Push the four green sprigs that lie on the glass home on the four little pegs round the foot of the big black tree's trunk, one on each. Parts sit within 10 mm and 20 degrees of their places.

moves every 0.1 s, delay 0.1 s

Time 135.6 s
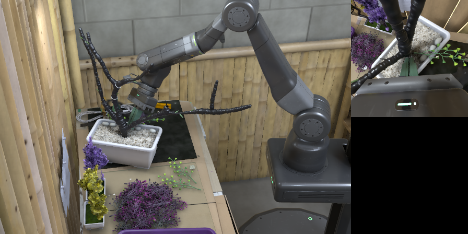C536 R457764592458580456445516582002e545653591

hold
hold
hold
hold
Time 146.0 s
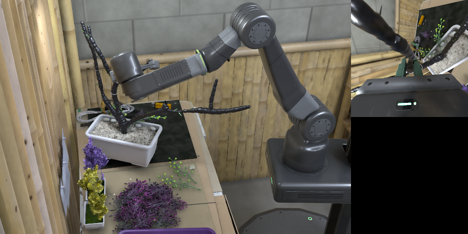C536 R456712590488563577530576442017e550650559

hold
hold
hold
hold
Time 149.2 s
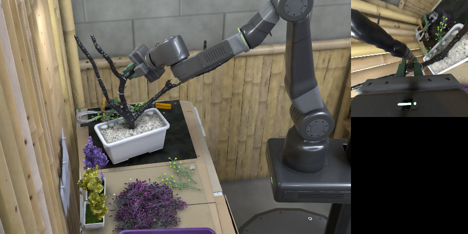C536 R457714599434562543562577484017e577637573

R501491498500487501500
R501491497500487502500
R501490497500488502500
R501490496500488502500
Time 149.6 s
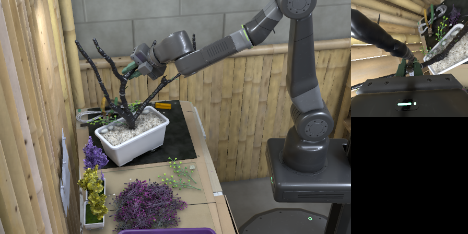C536 R456714599428562530564576496017e580636575

R501490497499489502500
R502490497499491501500
R502490497500491501500
R502490497500492501500
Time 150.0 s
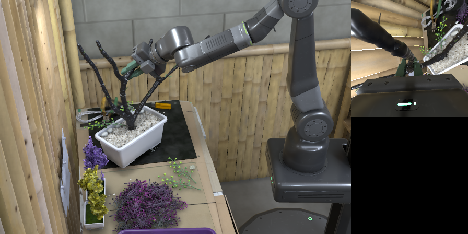C536 R455714598424562516564576507017e581636575

R501490497500493501500
R501489497500493502500
R501490498500492502500
R501489498499492502500
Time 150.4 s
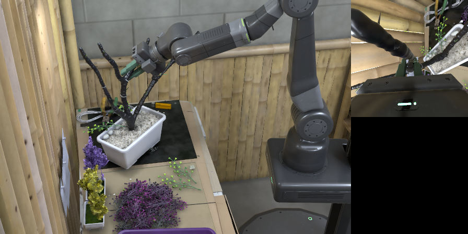C536 R455714597422562507563576515017e582636576

R502489497500492501500
R502489497500491501500
R501490497500491501500
R500489497500490501500
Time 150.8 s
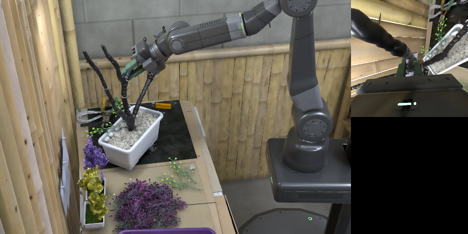C536 R454714596422563497560576523017e582636577

R500489497500489501500
R501489497499488502500
R501489496499487502500
R499489495499487501500
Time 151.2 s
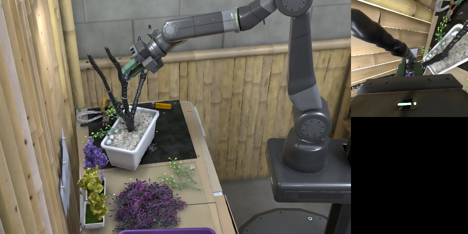C536 R453714595424562483555576534017e580636579

R499489494500487501500
R499489494500488501500
R499489495499490501500
R499489495499492501500
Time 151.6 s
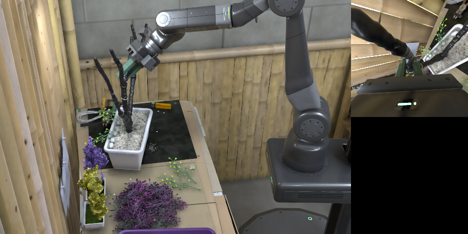C536 R452714592428563471549576543017e576637582

R499490495499493501500
R500489496499495501500
R501490498499496501500
R502490499
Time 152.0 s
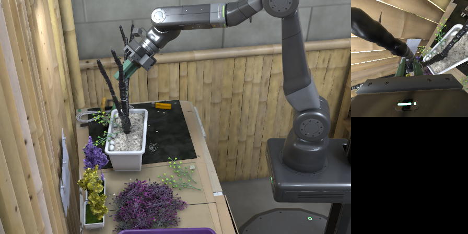C536 R450714590432563462543576548017e572639583

hold
R503490500499500500500
R503490500498500500500
hold
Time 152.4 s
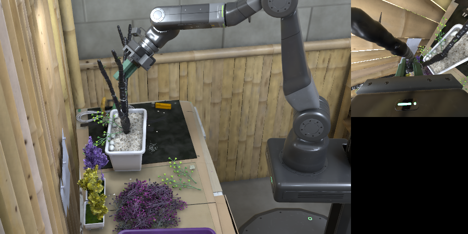C536 R450713590433563461543576549017e572639583

hold
hold
hold
hold
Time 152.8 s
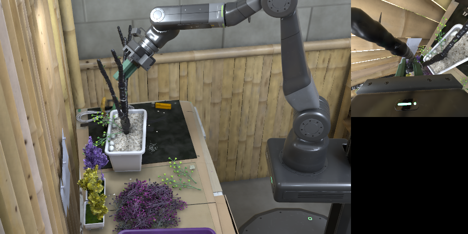C536 R450714590432562461543576548017e572639583

R504490500498500500500
hold
hold
hold
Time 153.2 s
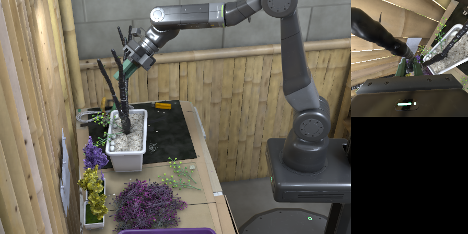C536 R450713589433563460543577548017e572639583

hold
R503491501
hold
hold
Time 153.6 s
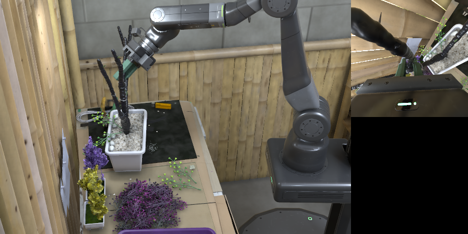C536 R450713590432562461543576548017e572639583

hold
R503491500499499501500
R503493500
R503494500498498500500
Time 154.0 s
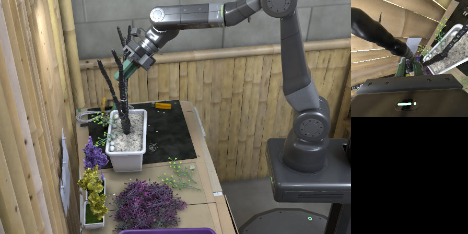C536 R450714589433562460542577549017e571639584

R503494500
R503493501499499500500
R504493501499499500500
R504493502499499501500
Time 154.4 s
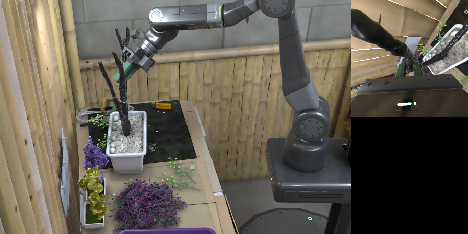C536 R450715589434563458542576549017e570639584

R504493502
R503493501
R503494501
R504495501
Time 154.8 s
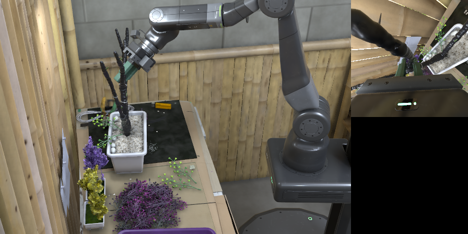C536 R450716590434562458541577549017e570640585

R504497501
R503498501
R502499500
hold
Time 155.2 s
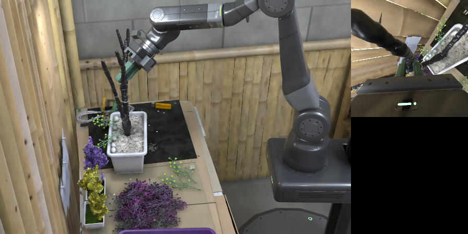C536 R451716591434562457541577548017e570640585

hold
hold
hold
hold
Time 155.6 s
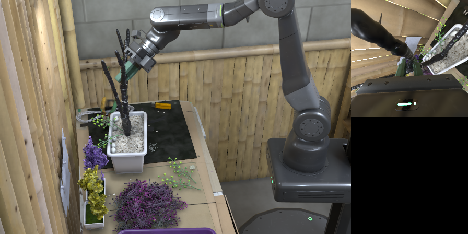C536 R451716591434562457541577548017e570640585

hold
hold
hold
hold
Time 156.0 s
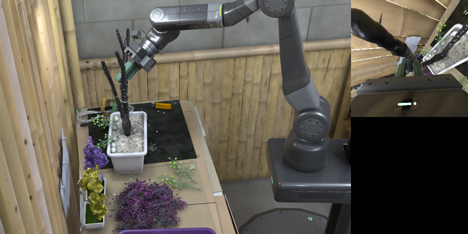C536 R451716591434562457541577548017e570640585

hold
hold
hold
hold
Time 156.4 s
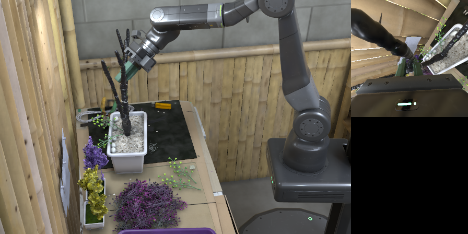C536 R451716591434562457541577548017e570640585

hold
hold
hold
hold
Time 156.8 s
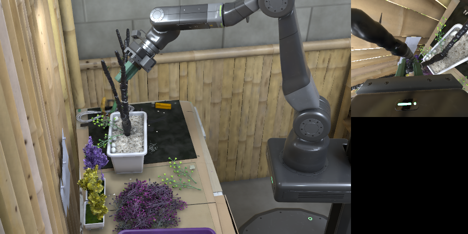C536 R451716591434562457541577548017e570640585

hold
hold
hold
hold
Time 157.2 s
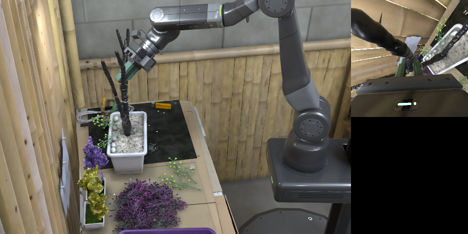C536 R451716591434562457541577548017e570640585

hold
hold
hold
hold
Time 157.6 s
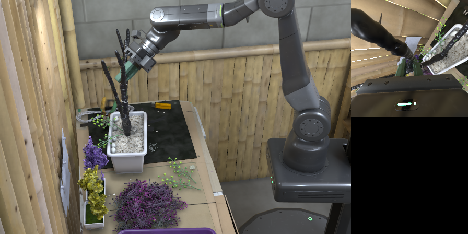C536 R451716591434562457541577548017e570640585

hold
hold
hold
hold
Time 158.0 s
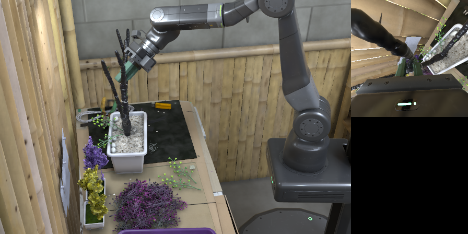C536 R451716591434562457541577548017e570640585

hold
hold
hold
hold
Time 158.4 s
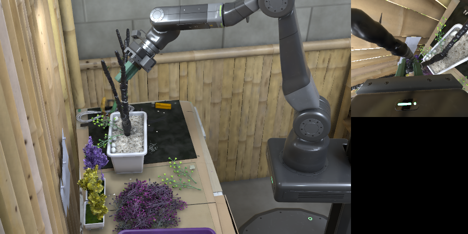C536 R451716591434562457541577548017e570640585

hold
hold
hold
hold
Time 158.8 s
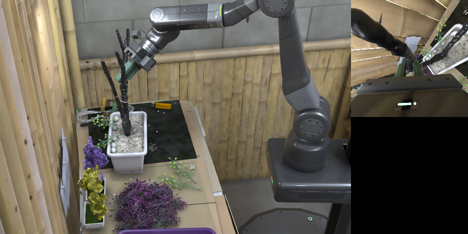C536 R451716591434562457541577548017e570640585

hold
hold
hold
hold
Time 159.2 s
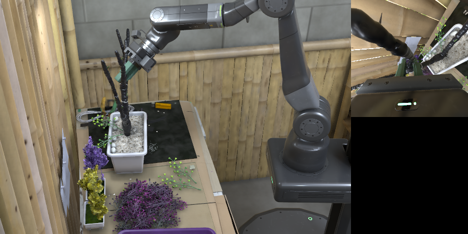C536 R451716591434562457541577548017e570640585

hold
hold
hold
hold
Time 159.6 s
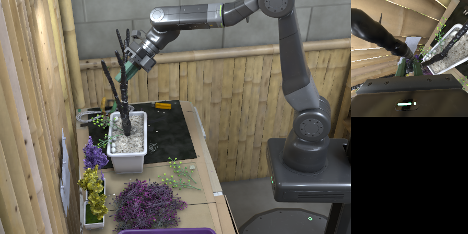C536 R451716591434562457541577548017e570640585

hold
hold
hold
R503492501499500500500
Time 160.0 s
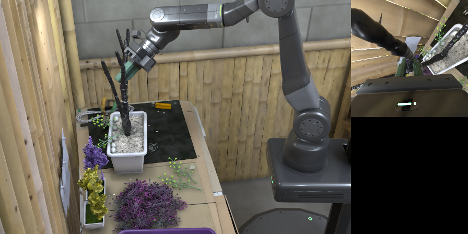C536 R451716591434562457541577548017e570640585

hold
hold
R504492500
hold
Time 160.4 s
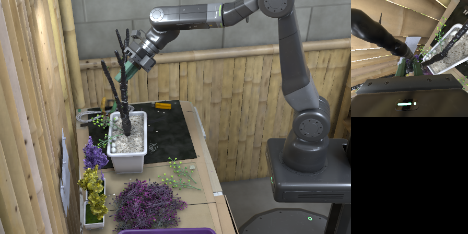C536 R451716591434562457541577548017e570640585

R504492501
hold
hold
hold
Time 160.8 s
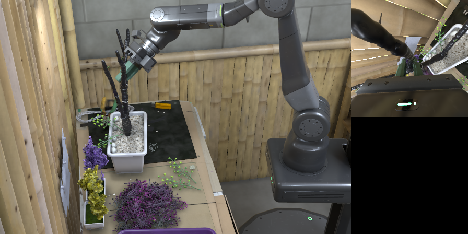C536 R451716591434562457541577548017e570640585

hold
hold
hold
hold
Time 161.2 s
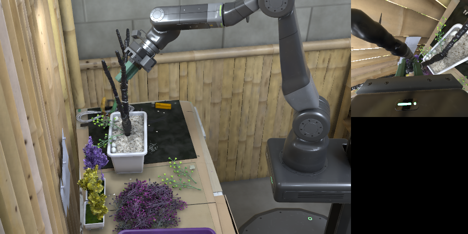C536 R451716591434562457541577548017e570640585

R502499500500500500528
hold
hold
hold
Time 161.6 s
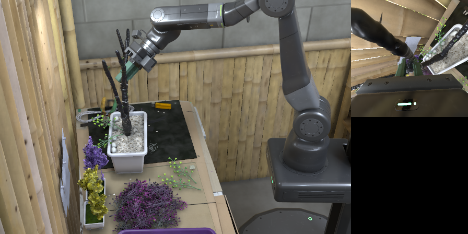C536 R451716591434561457540578549017e570640585

hold
R501503499
R503501500
R510494504502500499500
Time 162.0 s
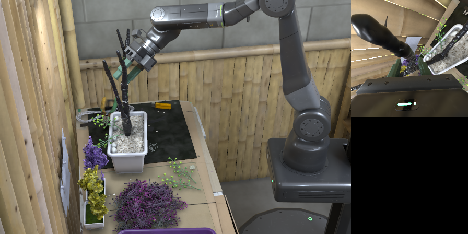C536 R451715591434561457541578548045e570640585

R518486509501500499487
R528480512499502496500
R534482512498505492500
R532496502496511485500
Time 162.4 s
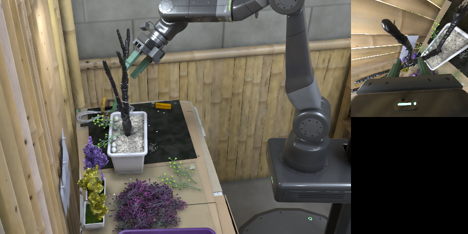C536 R460709595436564459545576547045e577637585

R527513492494516478500
R522523486494518475500
R520525485495520476500
R519525484496521477500
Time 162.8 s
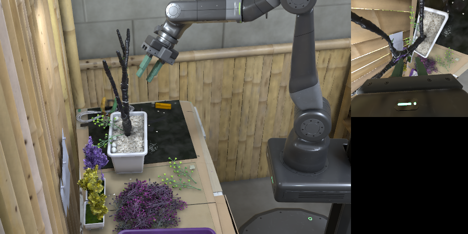C536 R470714593448578465572562530032e583635581

R519525484496521477500
R518526484497522477500
R519526484498523478500
R519524483498523479500
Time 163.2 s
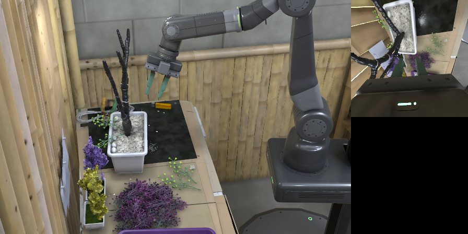C536 R479727585470592475595529495032e580636578

R519523483499523479500
R518524483501524479500
R518523483502524480500
R518523483502524481500
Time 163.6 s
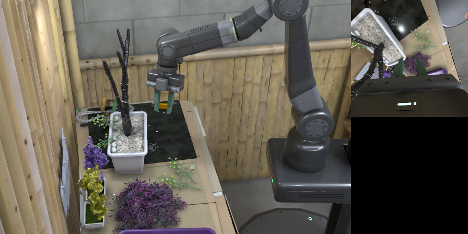C536 R487738577493598482592499460032e574638575

R518522483502525481500
R517522482503525481500
R517522482504524481500
R518521482505524482500
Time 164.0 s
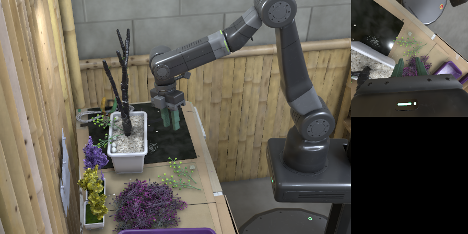C536 R495748569516598485567478429032e565641571

R518521482506525482500
R518520481506525482500
R517520481506525482500
R517520482506524481500
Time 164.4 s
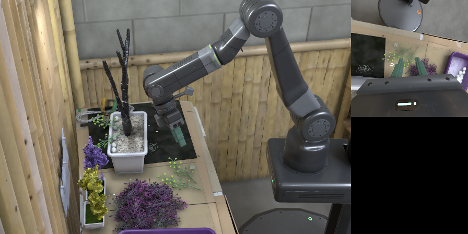C536 R502758561536592483529472408032e556646567

R517520482506524481500
R517519481507524482500
R516518481508524482500
R515519481508523482500
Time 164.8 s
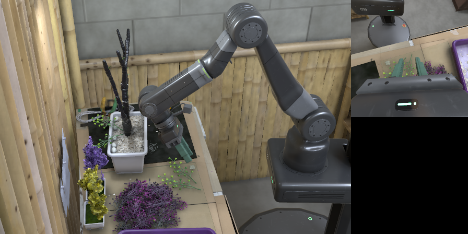C536 R509766553554581476486480403032e546653564

R514520482507522483500
R512523486506518485500
R508526491505513489500
R504526495
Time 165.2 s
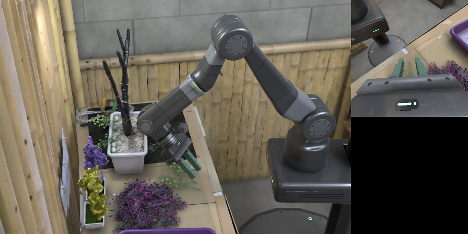C536 R515777546564569466455498411032e536661562

R502522498500502499500
R501512500
hold
hold
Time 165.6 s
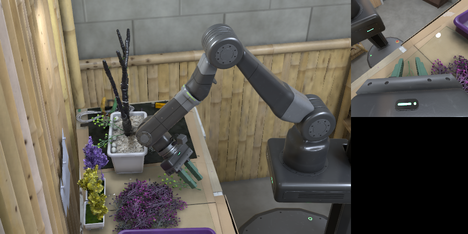C536 R515784545564568464452500412032e530667561

hold
hold
hold
hold
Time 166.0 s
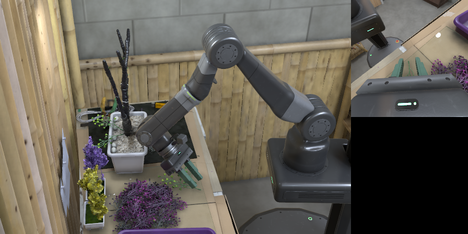C536 R515784545564568464452500412032e530667561

hold
hold
hold
R501500501500500500482
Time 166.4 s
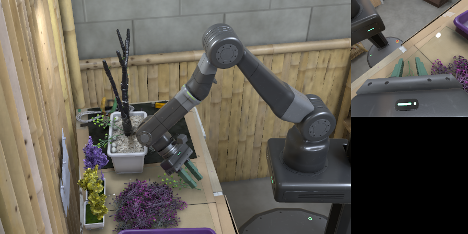C536 R515784545564568464452500412032e530667561

R501502501
R501504501
R501504501
R502504502
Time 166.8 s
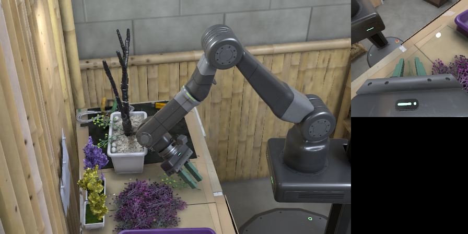C536 R515786545564568465452500412018e529668561

R502504502
R501504501
R501504501
R501504501
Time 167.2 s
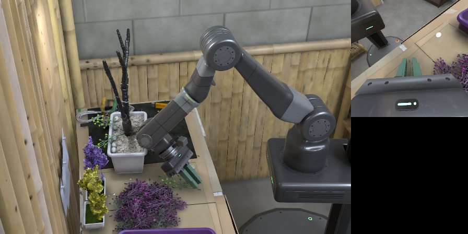C536 R515787546564568465452500412014e528669561

R501504500
R501504500
R501503500
hold
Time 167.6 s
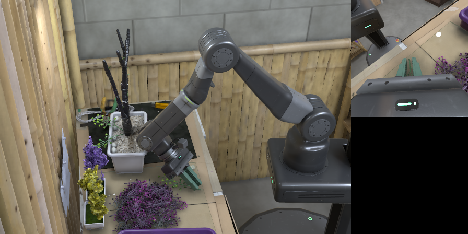C536 R516790546564568465452500412014e527670561

R501501500
R501502501
R501502501
R500502500
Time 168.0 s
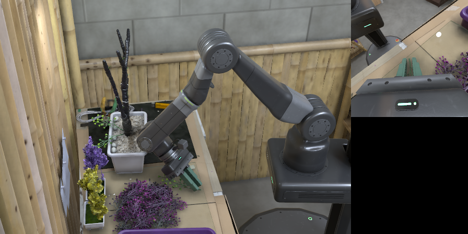C536 R516790546564568465452500412014e527671561

R501499500
hold
hold
hold
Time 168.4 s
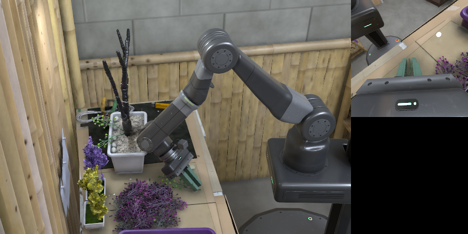C536 R516790546564568465452500412014e527671561

hold
hold
R500500500500500500486
hold
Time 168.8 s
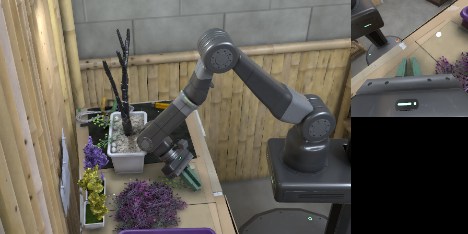C536 R516790546564568465452500412014e527671561

hold
hold
hold
hold
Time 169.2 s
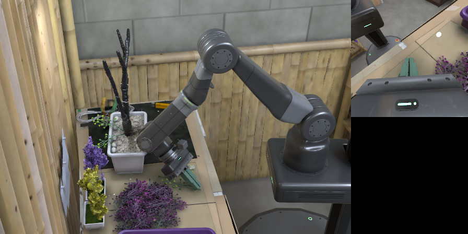C536 R515790546564568465452500412002e527671561

R501499500
R501497500
R501493500
R501488501
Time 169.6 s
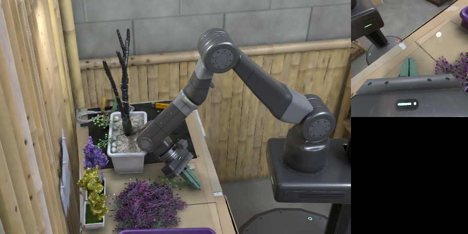C536 R516790546564568465452500412002e527670561

R501486501
R501491500
R500497500
R500499500
